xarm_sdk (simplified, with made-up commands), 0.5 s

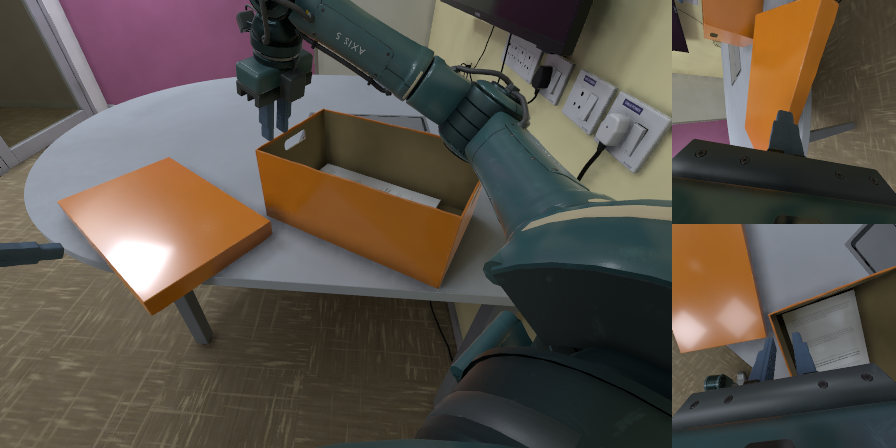R 559 -310 206, 28 -2 -96, 20 -98 7, 24. L 640 58 84, 14 -84 -53, -9 52 -85, 0. Camera 94 -55 437, 58 -49 -65, -64 -76 0
right.set_servo_cartesian([558.7, -310.3, 205.8, 175.7, -15.6, 12.5])
right.set_gripper_position(184)
left.set_servo_cartesian([639.9, 57.6, 84.1, -121.9, -0.1, -170.2])
left.set_gripper_position(0)

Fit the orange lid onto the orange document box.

right.set_servo_cartesian([652.3, -284.7, 134.5, 173.0, -15.5, 9.7])
left.set_servo_cartesian([641.3, 47.2, 66.9, -121.4, -0.9, -170.2])
left.set_gripper_position(4)
